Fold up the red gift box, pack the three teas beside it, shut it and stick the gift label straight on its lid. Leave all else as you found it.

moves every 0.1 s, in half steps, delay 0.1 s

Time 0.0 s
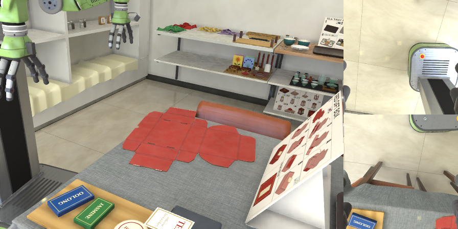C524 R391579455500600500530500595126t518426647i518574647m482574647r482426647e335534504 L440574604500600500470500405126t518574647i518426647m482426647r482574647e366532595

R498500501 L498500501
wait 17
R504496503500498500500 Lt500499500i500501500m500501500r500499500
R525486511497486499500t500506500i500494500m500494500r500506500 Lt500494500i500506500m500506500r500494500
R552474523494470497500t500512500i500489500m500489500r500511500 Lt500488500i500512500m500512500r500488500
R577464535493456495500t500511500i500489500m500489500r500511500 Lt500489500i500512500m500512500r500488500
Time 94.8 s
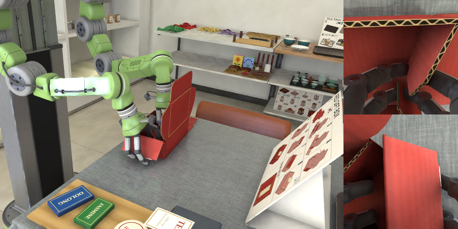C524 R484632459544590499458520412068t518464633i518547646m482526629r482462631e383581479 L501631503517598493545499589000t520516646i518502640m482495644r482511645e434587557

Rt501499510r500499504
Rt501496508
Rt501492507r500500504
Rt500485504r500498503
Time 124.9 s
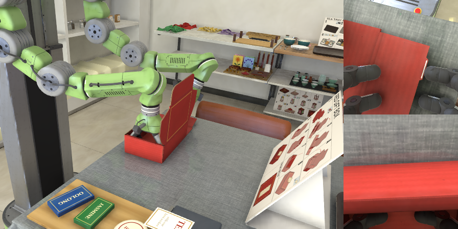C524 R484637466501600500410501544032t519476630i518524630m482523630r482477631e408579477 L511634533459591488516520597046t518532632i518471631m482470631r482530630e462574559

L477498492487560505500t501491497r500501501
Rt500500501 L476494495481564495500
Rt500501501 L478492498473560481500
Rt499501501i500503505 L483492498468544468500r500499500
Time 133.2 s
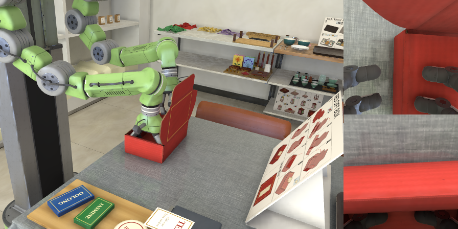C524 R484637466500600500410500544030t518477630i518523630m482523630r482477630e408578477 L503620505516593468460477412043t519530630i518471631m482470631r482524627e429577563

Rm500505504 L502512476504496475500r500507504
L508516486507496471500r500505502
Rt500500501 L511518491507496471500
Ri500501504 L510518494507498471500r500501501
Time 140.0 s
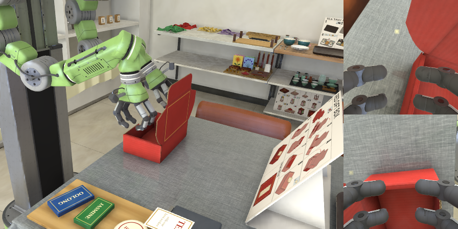C524 R472608456514599495419515556031t519477630i518523631m482524631r482478631e395575476 L505609514561577482491484402029t518523630i518477631m482477630r482523630e412578577

R474492471499510498500 L522486588474412556500
R488496491497504499500 L521486587474414556500
L520486576476422550500
L516488562480436541500
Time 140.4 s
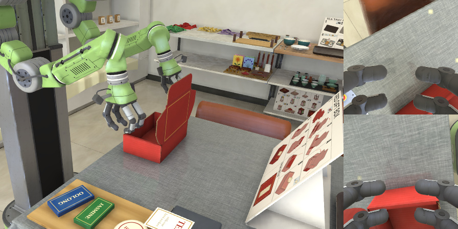C524 R467607448516599494424516563031t519477630i518523631m482523631r482478631e390576476 L508607530537593494549475417029t518523630i518477631m482477630r482523630e423574568

L510494538489462525500
L502496515
hold
hold
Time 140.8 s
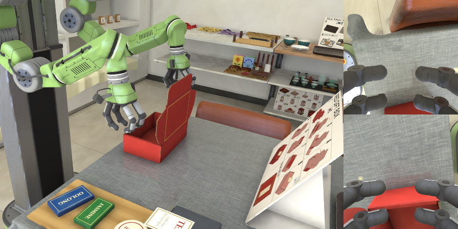C524 R467606449516598493424517563031t519477630i518523631m482523631r482478631e390576476 L511605541516598492581482444029t518523630i518477631m482477630r482523630e431570566

hold
hold
R497500499
L497500502
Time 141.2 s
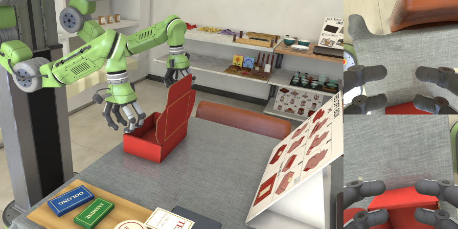C524 R467606448516598493424517563031t519477630i518523631m482523631r482478631e390576476 L510605541516598493581483444029t518523630i518477631m482477630r482523630e431570566

R496500500
hold
hold
hold
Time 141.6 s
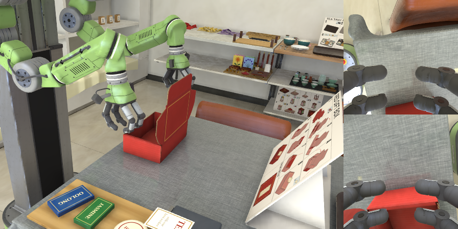C524 R466607448516598493424517563031t519477630i518523631m482523631r482478631e390576476 L510605541516598493581483444029t518523630i518477631m482477630r482523630e431570566

Lt500502503i500498503m500498503r500502503
Lt500512511i500487511m500487511r500513511
Lt500528517i500469517m500469517r500531517
Lt500538514i500461514m500461514r500539514
Lt500537506i500466506m500466506r500534506
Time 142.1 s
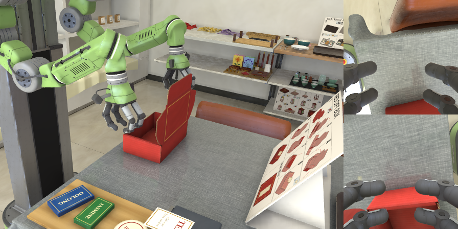C524 R466607448516598493424517563031t519477630i518523631m482523631r482478631e390576476 L510605541516598493581483444055t518535641i518464642m482464641r482536641e431570566

Lt500525499i500477499m500477499r500523499
hold
Lm500495499
Lm500498500r500502500
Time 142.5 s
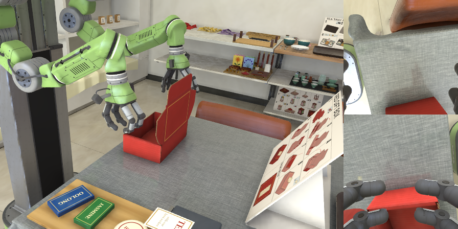C524 R466607448516598493424517563031t519477630i518523631m482523631r482478631e390576476 L510605541516598493581483444126t518574647i518427647m482427647r482573647e431570566

hold
Rt500496504i500504504m500504504r500495504
Rt500485512i500517513m500518513r500482513
Rt500465517i500536517m500536517r500463517
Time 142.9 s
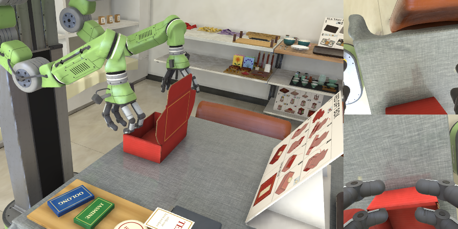C524 R466607448516598493424517563035t519475633i518525633m482525633r482475633e390576476 L510605541516598493581483444126t518574646i518427647m482426647r482574647e431570566

Rt500458512i500540512m500540512r500460512
Ri500533503m500533503r500467503
Rt500482499m500518499r500482499
hold
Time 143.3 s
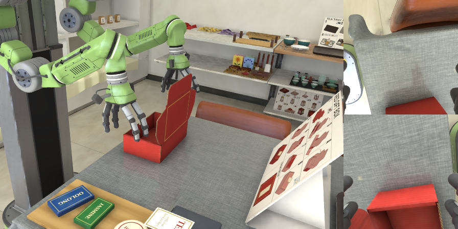C524 R466607448516598493424517563122t519432648i518569648m482569648r482431647e390576476 L510605541516598493581483444126t518574646i518427647m482426647r482574647e431570566

Ri500503499
R497498499500502500500t499502500i500499500m500499500r500502500 Lt500497501i500502500m500502500r500498500
R497500486505528497500t499507500i500493500m500493500r500508500 Lt500491501i500507500m500508500r500492500
R496502468510562494500t500505500i500490500m500489500r500510500 Lt500487500i500512500m500512500r500488500
R496502456513584495500t500503499i500496499m500496499r500504499 Lt500489500i500511500m500511500r500489500
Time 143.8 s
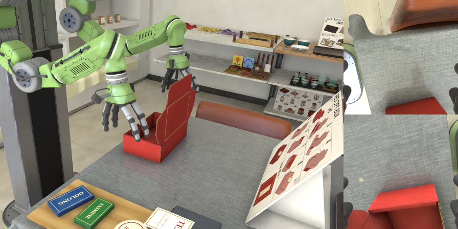C524 R466607447516598493429517569125t518430647i518571647m482571647r482430647e390577476 L510605541516598493581483444126t518571647i518429647m482429647r482571647e431570566

R494502453513588495500t500502499i500497499m500497499r500503499 Lt500492499i500511499m500511499r500490499
R493502451514588492500m500498500 Lt500495500i500511500m500511500r500490500
R492502449514590492500t500503500i500498500r500502500 Lt500496500i500511500m500511500r500489500
R491500439513588495500t500502501i500495501m500496501r500505501 Lt500495500i500512500m500512500r500488500
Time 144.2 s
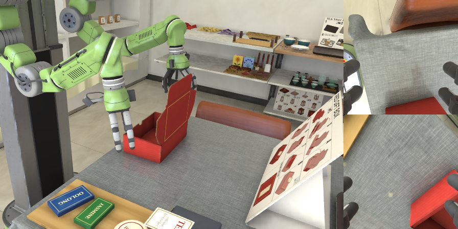C524 R466607438516598493483510598114t518434646i518564646m482564647r482436646e393579472 L510605541516598493581483444098t518558647i518444647m482444647r482557647e431570566

R486500423513584495500t500507502i500488502m500488502r500512502 Lt500493500i500512500m500511500r500489500
R480498403509562495500t500501500i500499500m500499500r500501500 Lt500492500i500512500m500511500r500489500
R475494386503532498500t500500499i500504499m500503499r500496499 Lt500491500i500512500m500512500r500488500
R472492380500512500500r500493499 Lt500491500i500512500m500512500r500488500
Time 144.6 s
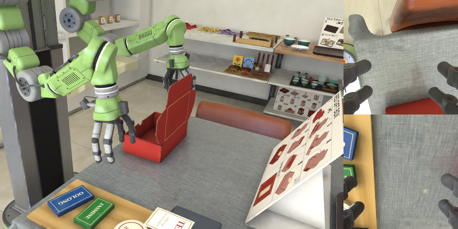C524 R463608422516599493540500592101t518439648i518556648m482557648r482444648e397580466 L510605541516598492581483444077t518551647i518458647m482457647r482544647e431570566

R473494382 Lt500491500i500505500m500505500r500490500
R475500395 Lt500491500i500505500m500505500r500495500
R480508411499500503500 Lt500489500m500504500r500497500
R485524440502500508500 Lt500494499i500510498m500511498r500490498
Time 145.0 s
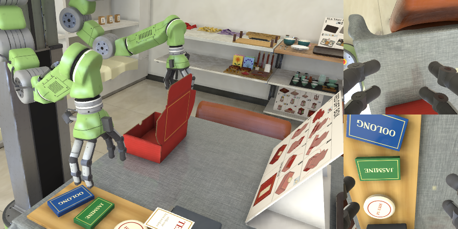C524 R458607397515599493545499589110t518437646i518563646m482562647r482437647e400576453 L510605541516598493581483444056t518539647i518467647m482467647r482532647e431570566

R492538470503498510500 Lt500499500i500501500m500501500r500498500
R497530490502498508500 Lt500497500m500499500
R500512500
Lm500499500r500502500
